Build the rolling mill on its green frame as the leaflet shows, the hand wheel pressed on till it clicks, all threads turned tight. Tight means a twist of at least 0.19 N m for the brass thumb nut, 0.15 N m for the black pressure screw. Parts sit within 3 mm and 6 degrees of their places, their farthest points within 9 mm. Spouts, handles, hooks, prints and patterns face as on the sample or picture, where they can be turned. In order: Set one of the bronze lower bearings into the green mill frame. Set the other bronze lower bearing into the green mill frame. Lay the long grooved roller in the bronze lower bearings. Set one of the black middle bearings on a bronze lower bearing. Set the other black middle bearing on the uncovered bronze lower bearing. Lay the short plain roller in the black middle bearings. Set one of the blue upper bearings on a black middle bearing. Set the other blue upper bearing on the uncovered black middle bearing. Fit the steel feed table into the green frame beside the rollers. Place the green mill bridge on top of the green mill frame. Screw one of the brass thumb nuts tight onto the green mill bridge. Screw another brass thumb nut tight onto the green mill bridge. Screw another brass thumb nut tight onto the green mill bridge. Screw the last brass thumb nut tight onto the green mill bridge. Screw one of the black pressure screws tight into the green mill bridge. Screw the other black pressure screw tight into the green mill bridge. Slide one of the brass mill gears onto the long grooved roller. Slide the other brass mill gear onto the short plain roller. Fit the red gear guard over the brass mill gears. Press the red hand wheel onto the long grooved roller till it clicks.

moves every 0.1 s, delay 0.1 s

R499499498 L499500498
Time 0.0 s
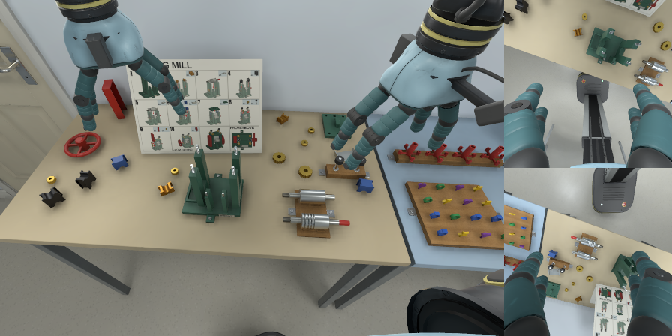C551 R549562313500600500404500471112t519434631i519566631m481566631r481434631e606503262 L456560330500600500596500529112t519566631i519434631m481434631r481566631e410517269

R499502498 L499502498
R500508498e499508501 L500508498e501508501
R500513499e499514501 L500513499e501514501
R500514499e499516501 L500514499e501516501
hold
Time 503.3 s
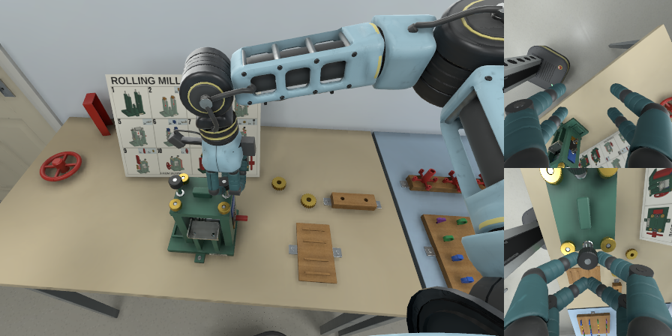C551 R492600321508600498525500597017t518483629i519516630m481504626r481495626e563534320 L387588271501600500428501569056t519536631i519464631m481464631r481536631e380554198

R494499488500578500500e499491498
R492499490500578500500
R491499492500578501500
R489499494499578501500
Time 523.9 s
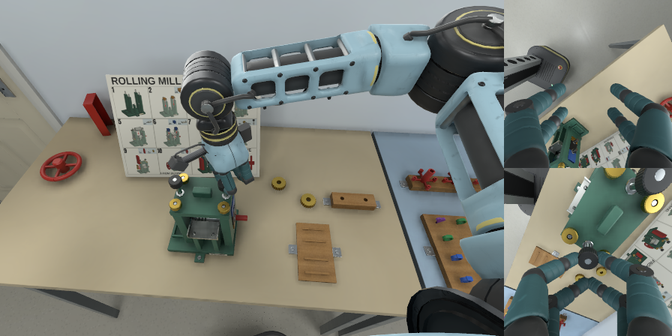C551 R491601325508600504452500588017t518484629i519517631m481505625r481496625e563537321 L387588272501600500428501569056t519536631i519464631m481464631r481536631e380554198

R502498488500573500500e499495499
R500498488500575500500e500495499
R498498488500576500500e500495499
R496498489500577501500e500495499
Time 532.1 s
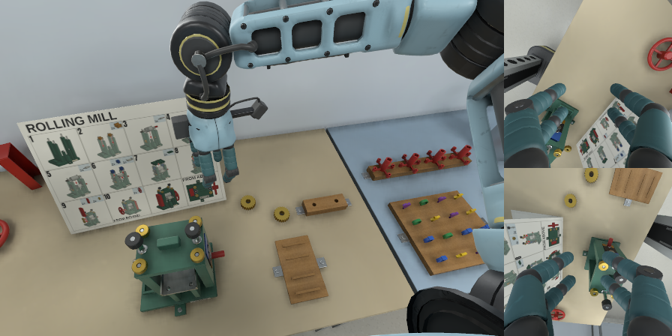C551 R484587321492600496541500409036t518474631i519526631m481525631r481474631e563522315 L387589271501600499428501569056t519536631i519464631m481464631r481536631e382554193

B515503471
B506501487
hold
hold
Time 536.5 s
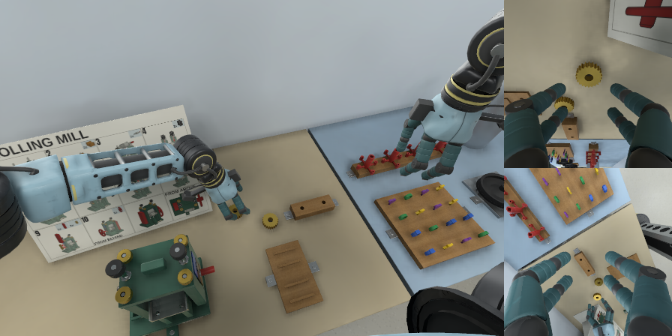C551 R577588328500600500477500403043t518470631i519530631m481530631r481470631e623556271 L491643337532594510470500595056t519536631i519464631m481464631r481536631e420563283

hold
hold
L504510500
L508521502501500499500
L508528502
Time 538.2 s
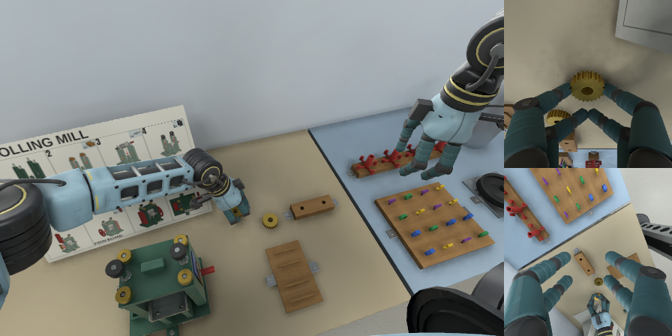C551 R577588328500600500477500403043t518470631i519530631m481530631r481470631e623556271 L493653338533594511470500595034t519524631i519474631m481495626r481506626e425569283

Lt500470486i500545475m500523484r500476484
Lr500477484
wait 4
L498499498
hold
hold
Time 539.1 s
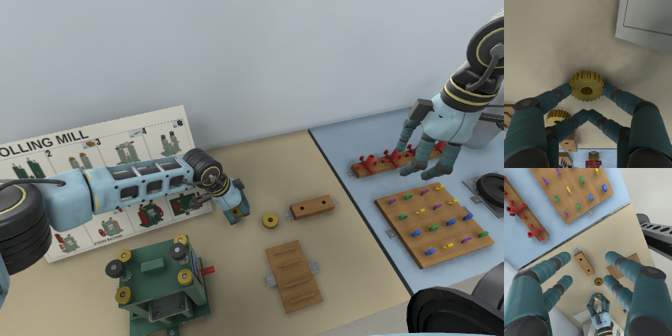C551 R577588328500600500477500403043t518470631i519530631m481530631r481470631e623556271 L493653338533594511470500595033t519523630i519474631m481495625r481505625e425569283

hold
hold
L499492499
L498482499499499500500
L491466498497493497500
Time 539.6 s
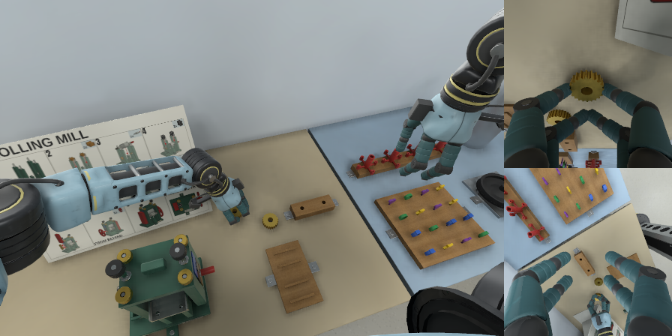C551 R577588328500600500477500403043t518470631i519530631m481530631r481470631e623556271 L493652338533594511470500595033t519523630i519474631m481495625r481505625e424569283

L481453497493484494500e471476495
Re499502502 L469443495488474489500e457472488
L459437494484466485500
L453433493481461482500
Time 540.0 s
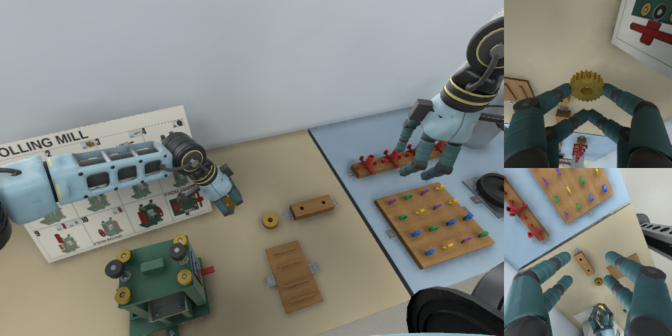C551 R577588328500600500477500403043t518470631i519530631m481530631r481470631e623556271 L487637337538592510454510588033t519523630i519474631m481495625r481505625e416562281

L450432492480458481500
L450432492479457481500
L450433492479457481500
L449437488479458481500
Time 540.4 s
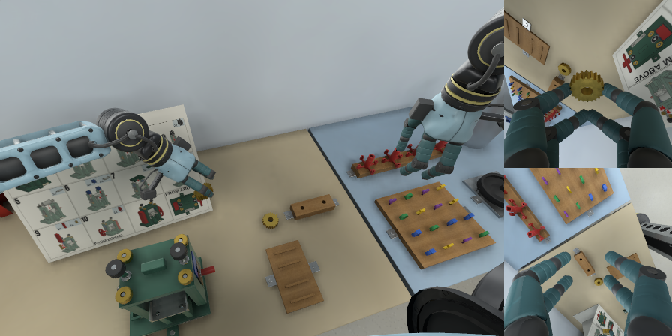C551 R577588328500600500477500403043t518470631i519530631m481530631r481470631e623556271 L472616335551585512425537555033t519523630i519474631m481495625r481505625e399554271

L447444483478458480500
L444458472476460479500
L441474461473461478500
L438487451471463477500
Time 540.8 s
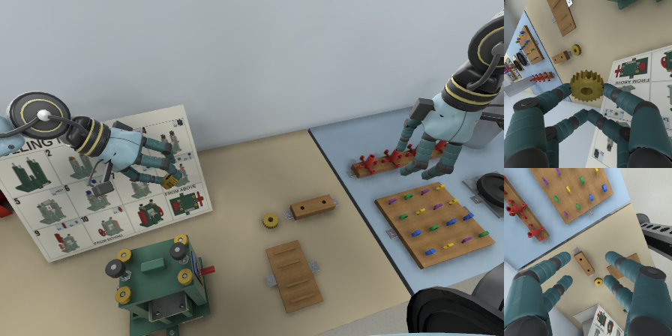C551 R577588328500600500477500403043t518470631i519530631m481530631r481470631e623556271 L456599330562576519422562507033t519523630i519474631m481495625r481505625e385549255

L438496446470465477500
L442506444468467477500
L449516444466468476500
L460532445464471476500
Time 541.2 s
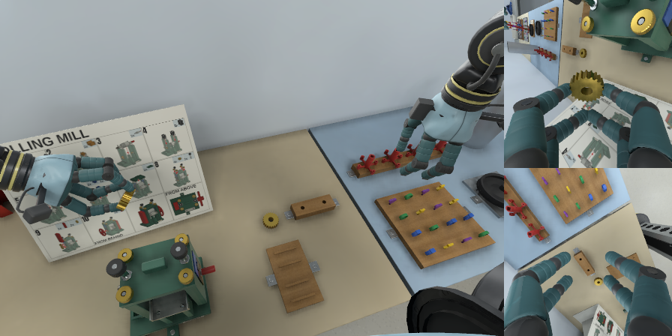C551 R577588328500600500477500403043t518470631i519530631m481530631r481470631e624556272 L437598314572566522446573458033t519523630i519474631m481495625r481505625e377551231

L471545446463473476500
L479556447462475476500
L484562447461475476500
L486565447461476476500
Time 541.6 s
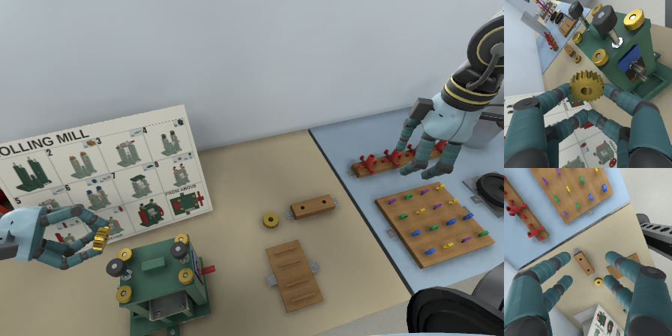C551 R577588329500600500477500403043t518470631i519530631m481530631r481470631e624556272 L428612297582553521483558420033t519523630i519474631m481495625r481505625e376554215

L488565448462476477500
L491564450463477477500
L496560454465478479500
L505544468474484485500e501513509
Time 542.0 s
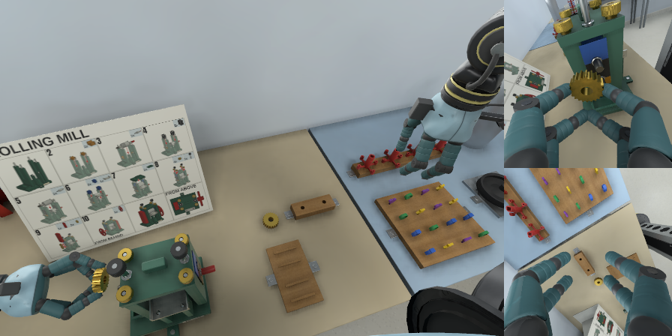C551 R577588329500600500477500403043t518470631i519530631m481530631r481470631e624556272 L425632281589539524518520404033t519523630i519474631m481495625r481505625e377558212

L512526483485491492500e500507510
L513511494493496497500
Lt499471487i501545474
hold
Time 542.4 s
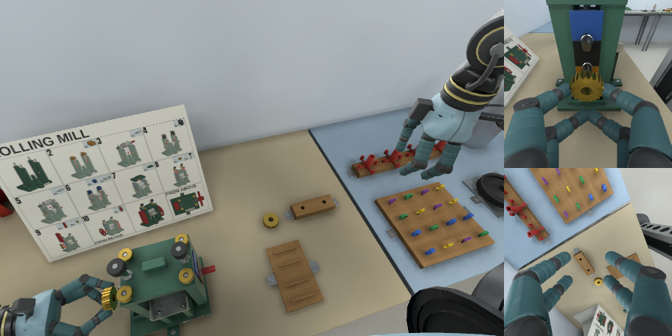C551 R577588329500600500477500403043t518470631i519530631m481530631r481470631e624556272 L428641276590534528529500404033t519523630i519474631m481495625r481505625e377561214

hold
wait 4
L501500500
hold
hold
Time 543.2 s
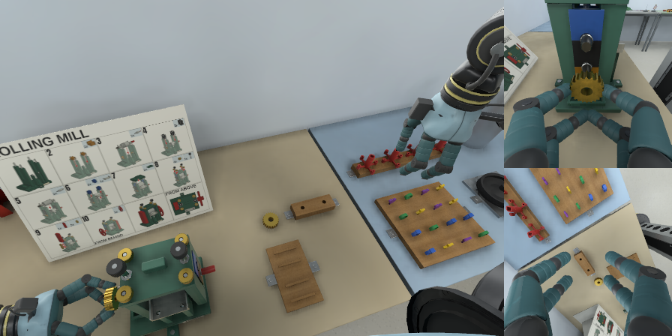C551 R577588329500600500477500403043t518470631i519530631m481530631r481470631e624556272 L428641276590535528530500404033t518523630i519474631m481495625r481505625e377561215

hold
hold
L502499500
L503499500501500499500
L505500501501499498500
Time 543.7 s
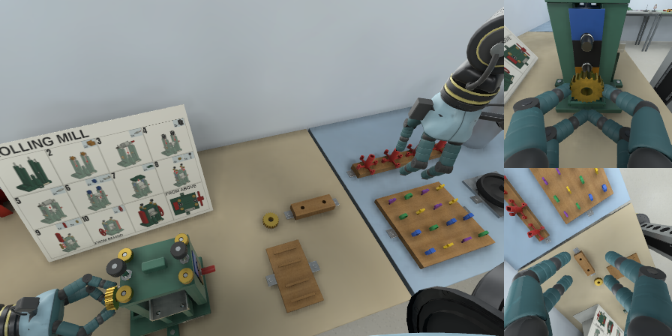C551 R577588329500600500477500403043t518470631i519530631m481530631r481470631e624556272 L429642276590535528530500404033t518523630i519474631m481495625r481505625e377561215

L506500501
L507500501501499498500
L508500501501499497500
L508500501
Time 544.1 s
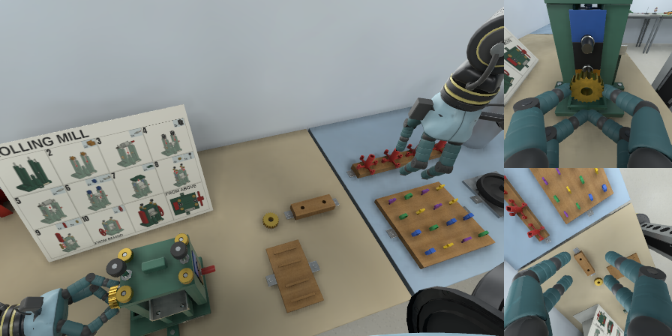C551 R577588329500600500477500403043t518470631i519530631m481530631r481470631e624556272 L431642277590533529531500405033t518523630i519474631m481495625r481505625e377562216

L508500502
L507500502500499498500
L507500501
L508500501
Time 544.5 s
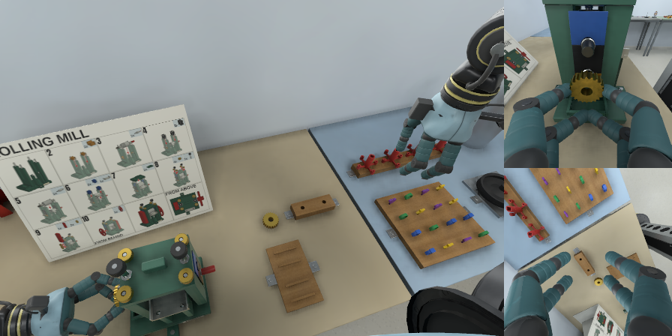C551 R577588329500600500477500403043t518470631i519530631m481530631r481470631e624556272 L433642278591530530531500405033t518523630i519474631m481495625r481505625e377563217

L508500501
L508499502
L508499502
L508499502
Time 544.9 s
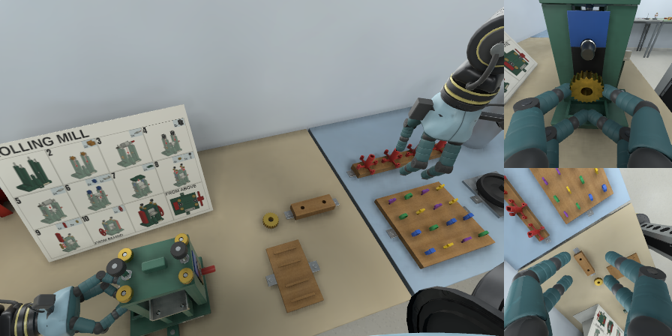C551 R577588329500600500477500403043t518470631i519530631m481530631r481470631e624556272 L435642278591530530532500405033t518523630i519474631m481495625r481505625e377563218

L507500501
L507500501
L506499500
L504499500t501471488i499546474
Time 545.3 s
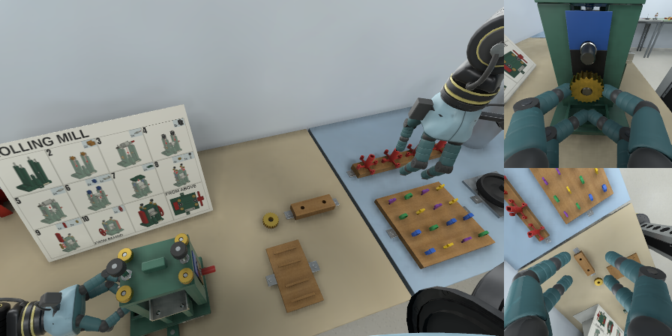C551 R577588329500600500477500403043t518470631i519530631m481530631r481470631e624556272 L438642279591530530532500405033t518523630i519474631m481495625r481505625e377564219

Li499546474
Li499546474
Li499546474
Li499546474
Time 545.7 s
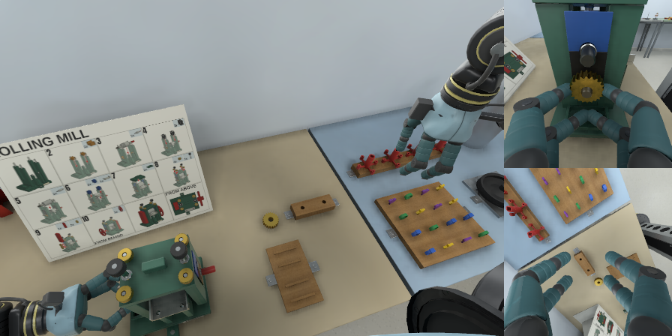C551 R577588329500600500477500403043t518470631i519530631m481530631r481470631e624556272 L438642279591530530532500405033t519523630i519474631m481495625r481505625e377564219

Li499546474
Lt500477492i499537483m500518489r500482489
Lt500492498i500514497m500506497r500494497
Lt500501500i500499500m500499500r500501500
Lt500503500i500497500m500497500r500503500
Lt500505500i500495500m500496500r500504500
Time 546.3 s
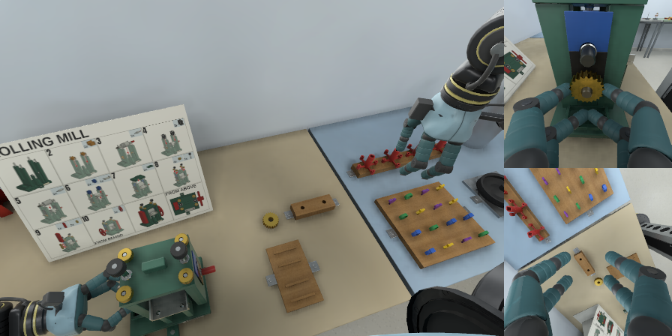C551 R577588329500600500477500403043t518470631i519530631m481530631r481470631e624556272 L438642279591530530532500405036t519524631i519472631m481494626r481506626e377564219

Lt500513500i500488499m500479503r500521503
Li500491499m500477504r500523504
Lt500505500i500497500m500479504r500521504
Lm500487502r500513502
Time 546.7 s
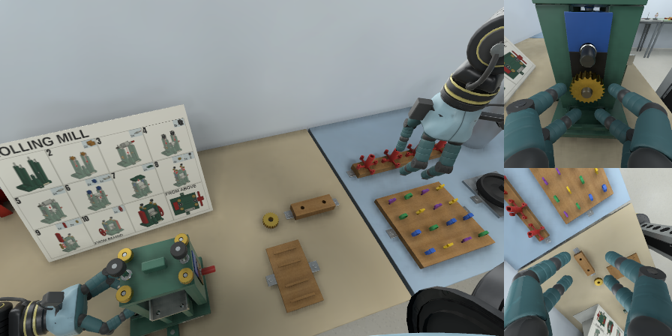C551 R577588329500600500477500403043t518470631i519530631m481530631r481470631e624556272 L438642279591530530532500405056t519536631i519463631m481479629r481521629e377564219

hold
hold
Li500501500m500498501
hold
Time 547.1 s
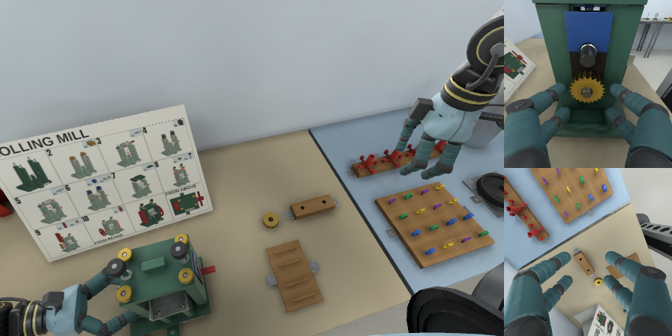C551 R577588329500600500477500403043t518470631i519530631m481530631r481470631e624556272 L438642279591530530532500405055t519536631i519464631m481466631r481534631e377564219

Lm500499500
Lr500501501
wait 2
L489500496
L478498495502501501500t500501500i500499500m500499500r500501500
L467488504508504505500
L463476518515507511500
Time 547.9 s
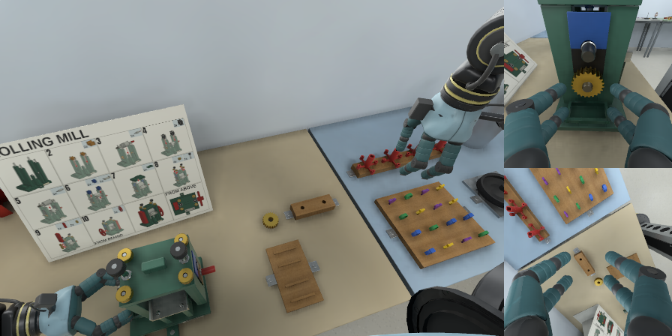C551 R577588329500600500477500403043t518470631i519530631m481530631r481470631e623556272 L434642278591530530531501405055t519536631i519464631m481465631r481535631e377563218

L468462536523511517500m500499500
L477453550530515522500
L491450560534518525500
L505452564537520527500
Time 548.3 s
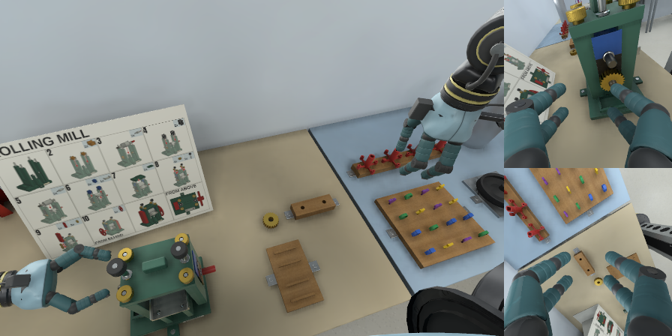C551 R577588329500600500477500403043t518470631i519530631m481530631r481470631e624556272 L425630290588539527516529406056t519536631i519464631m481465631r481536631e376559216

L524461563538522528500
L541470559538524528500
L557481554536526527500e507495554
L568488550534526526500e512493562
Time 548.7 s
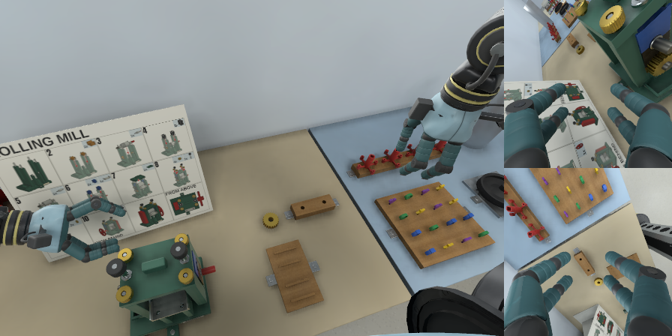C551 R577588329500600500477500403043t518470631i519530631m481530631r481470631e624556272 L432619309580555525480564426056t519536631i519464631m481464631r481536631e376557225

L574494546531527525500
L576497544530528524500
L577498543529529523500
L578498542527530523500
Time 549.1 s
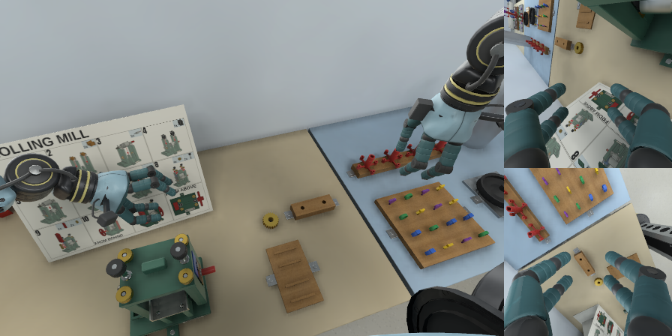C551 R577588328500600500477500403043t518470631i519530631m481530631r481470631e624556272 L454618325570568523443572461056t519536631i519464631m481464631r481536631e381555245

L578499541526531523500
L578501540525533524500
L579507533525535524500
L579513524524538525500
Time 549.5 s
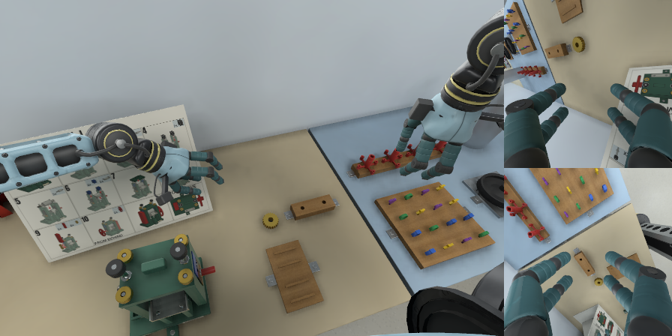C551 R577588328500600500477500403043t518470631i519530631m481530631r481470631e623556271 L478618339559578521419559505056t519536631i519464631m481464631r481536631e396551269

L576524508523540525500
L571534493522541525500
L564544477520541524500
L558549466518540523500
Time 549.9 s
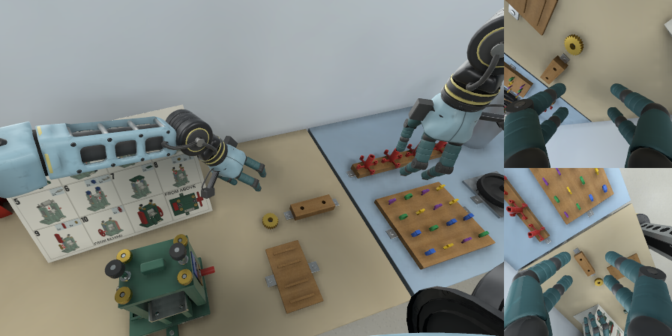C551 R577588328500600500477500403043t518470631i519530631m481530631r481470631e623556271 L501626342544588519420529553056t519536631i519464631m481464631r481536631e419550283

L548547463514536521500
L538540466511529517500
L524526477507519511500
hold
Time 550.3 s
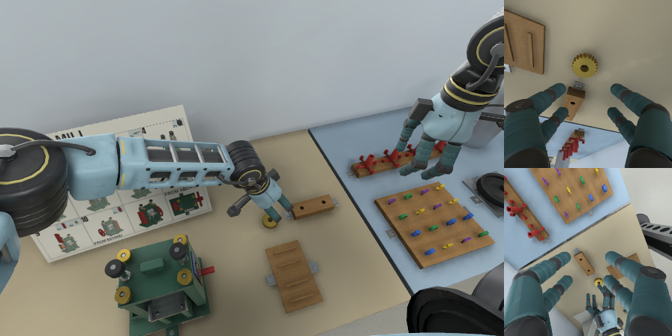C551 R577588328500600500477500403043t518470631i519530631m481530631r481470631e623556271 L516640333531593518443503582056t519536631i519464631m481464631r481536631e438553288

L503505494502504502500
hold
hold
hold
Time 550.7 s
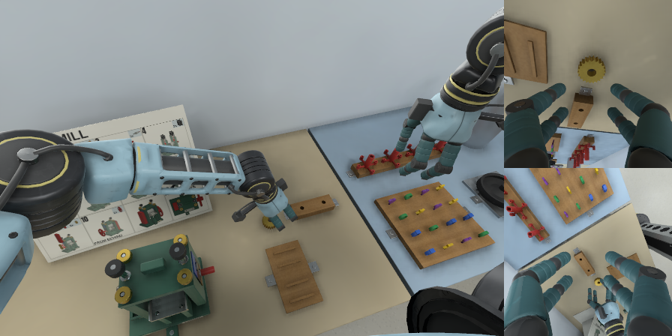C551 R577588328500600500477500403043t518470631i519530631m481530631r481470631e623556271 L518642331529594518447500585056t519536631i519464631m481464631r481536631e442554288

hold
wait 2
L498500498
hold
hold
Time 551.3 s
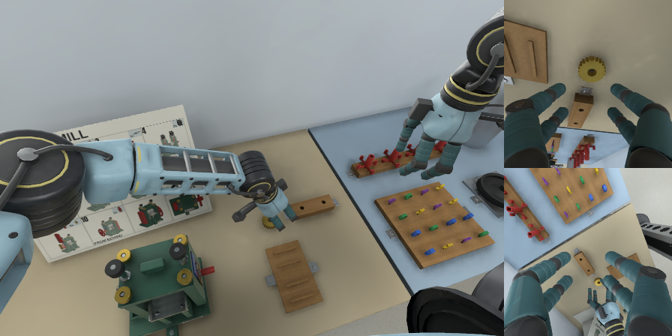C551 R577588328500600500477500403043t518470631i519530631m481530631r481470631e623556271 L518642331529594518447500585056t519536631i519464631m481464631r481536631e442554288

hold
L499510500
L499521501
L499527501e505525497
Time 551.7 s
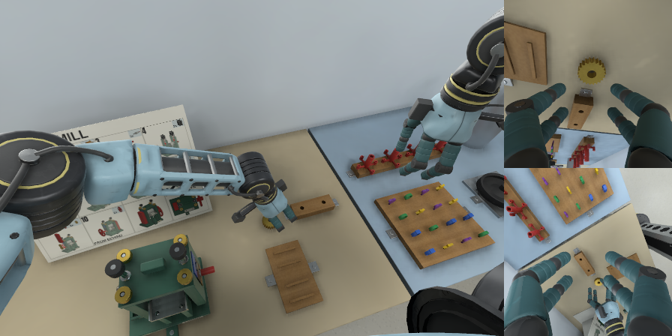C551 R577588328500600500477500403043t518470631i519530631m481530631r481470631e623556271 L517644331529594518447500585056t519536631i519464631m481464631r481536631e442555288

L499527500500500500500e506527497
L499519499
Lt500494500i500506500m500506500r500494500
Lt500488500i500512500m500512500r500488500
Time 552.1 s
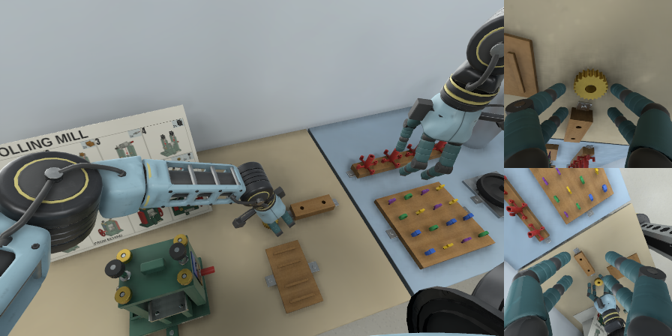C551 R577588328500600500477500403043t518470631i519530631m481530631r481470631e623556271 L517652331529594518447500585056t519536631i519464631m481464631r481536631e443562287

Lt500488500i500512500m500512500r500488500
Li500512500m500512500r500487500
Lt500504500i500509500m500512500r500487499
Li500500499m500512500r500488499
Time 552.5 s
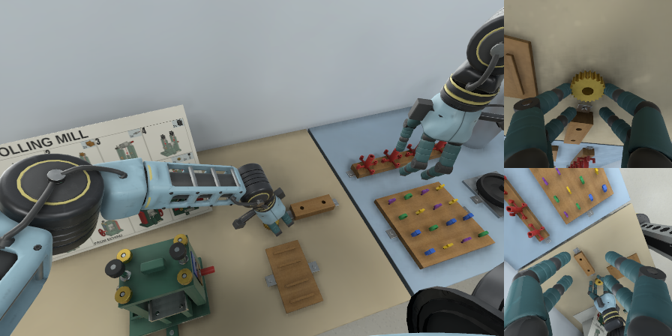C551 R577588328500600500477500403043t518470631i519530631m481530631r481470631e623556271 L517652331529594518447500585037t519526631i519473632m481478631r481522632e443563287

Lt500492498i500510497m500506498r500493497
R499499499 Lt500478494i500526490m500519490r500480490
Lt500470489i500540480m500530480r500469480
Lt500470488i500543476m500529480r500471480
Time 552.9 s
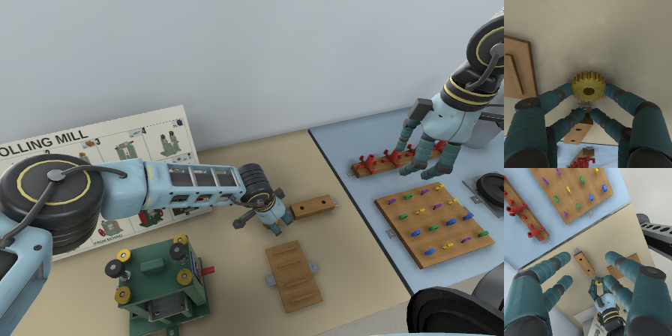C551 R577588328500600500477500403043t518470631i519530631m481530631r481470631e623556271 L517652331529594518447500585035t519526630i519475631m481493627r481506626e443563287

Lt500472489i500542477m500521486r500479486
Lt500478493i500535485m500514493r500487493
Lt500485496i500526491m500505498r500495498
Li500524492m500504499r500496499
Lm500505498
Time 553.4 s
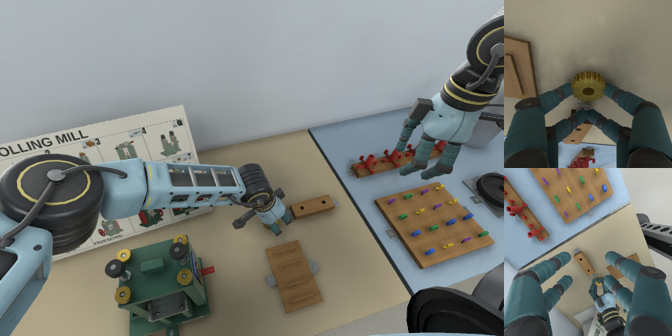C551 R577588328500600500477500403043t518470631i519530631m481530631r481470631e623556271 L517652331529594518447500585034t519526630i519475631m481493626r481505626e444563287

Lt500485496
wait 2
L499498499
hold
L499497499
L500496499
L500495498
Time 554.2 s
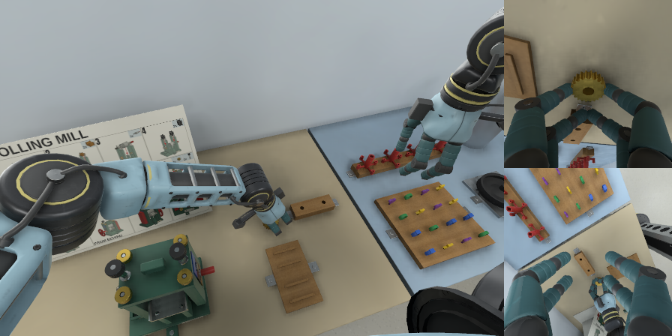C551 R577588328500600500477500403043t518470631i519530631m481530631r481470631e623556271 L517652331529594518447500585035t519526630i519475631m481493627r481505627e443563287

L499493498
L498485499499499500500
L493475500498497498500
L476465505494487493500t500483495i500527490m500508496r500493496
